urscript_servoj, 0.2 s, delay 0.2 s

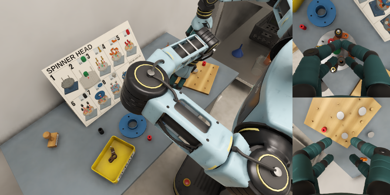R joints 96 72 -88 120 95 -95 6, 407 -284 175, 0 0 -100, 74 67 0, 32, tips 19 -24 131, 19 24 131, -19 24 131, -19 -23 131. L joints 107 4 -101 106 -95 99 52, 398 -3 165, 37 32 -87, 66 -75 1, 0, tips 18 7 131, 19 -6 131, -19 -14 131, -19 15 131. Torso joints 664. Base. Camera 184 406 739, 36 -44 -82, -82 -57 -5
servoj([1.6749, 1.2608, -1.5377, 2.0936, 1.6622, -1.6642, 0.1000]) # right
rq_move(182) # right
set_thumb([0.019, -0.024, 0.131]) # right
set_index([0.019, 0.024, 0.131]) # right
set_middle([-0.019, 0.024, 0.131]) # right
set_ring([-0.019, -0.023, 0.131]) # right
servoj([1.8613, 0.0624, -1.7671, 1.8577, -1.6600, 1.7244, 0.9067]) # left
rq_move(255) # left
set_thumb([0.018, 0.007, 0.131]) # left
set_index([0.019, -0.006, 0.131]) # left
set_middle([-0.019, -0.014, 0.131]) # left
set_ring([-0.019, 0.015, 0.131]) # left
set_torso([0.664])
set_base([0.000, 0.000, 0.0000])

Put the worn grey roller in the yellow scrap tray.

servoj([1.6753, 1.2585, -1.5376, 2.0935, 1.6621, -1.6652, 0.1022]) # right
set_thumb([0.019, -0.024, 0.132]) # right
servoj([1.9101, 0.3950, -1.7972, 2.0892, -1.7466, 1.6555, 0.6706]) # left
set_thumb([0.018, 0.004, 0.129]) # left
set_index([0.019, -0.002, 0.129]) # left
set_middle([-0.019, -0.008, 0.129]) # left
set_ring([-0.019, 0.009, 0.129]) # left
set_base([0.000, 0.000, 0.0001])
